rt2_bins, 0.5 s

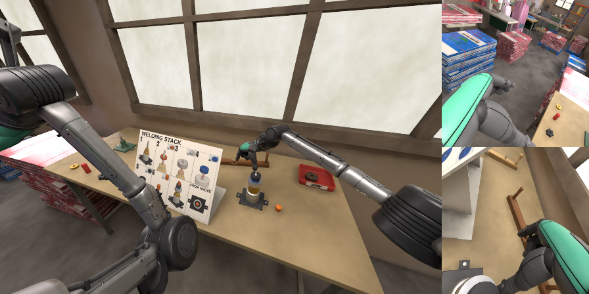R 636 -13 146, 0 0 -100, 66 75 0, 65, tips 16 -6 125, 15 104 124, 6 43 74, -10 41 66, -21 39 60. L 346 476 424, 60 52 -60, 65 -76 0, 96, tips 15 12 123, 21 -106 124, 4 -106 125, -13 -107 122, -28 -104 102. Base. Camera 126 15 567, 83 14 -55, 15 -99 -1

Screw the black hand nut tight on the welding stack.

0 96 118 128 128 128 128 63 127 126 127 128 128 128 128 128 128 128 128 128 128 128 128 128 128 128 128 128 128 0 128 128 128 128 128 128 128 128 128 128 128 128 128 128 128 128 128 128
